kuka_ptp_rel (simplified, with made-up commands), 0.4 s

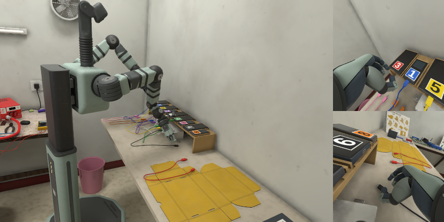R joints 105 -5 19 98 65 -8 133, 460 -299 35, 44 -28 -85, -53 -85 0, 14, tips 14 21 91, 14 58 92, 5 36 62, -8 34 55. L joints 134 -2 27 105 43 11 70, 593 135 202, 41 -29 -87, -58 -82 0, 11, tips 14 -23 90, 15 -56 92, 5 -36 62, -8 -34 55. Torso joints 753. Base. Camera -411 -1117 647, 65 68 -33, 74 -67 8

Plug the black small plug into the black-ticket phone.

R: PTP_REL {A1 -2.58, A2 0.12, A3 -0.76, A4 -4.22, A5 -0.05, A6 -1.85, A7 -0.41}
R: GRIP(12.4)
L: GRIP(10.9)
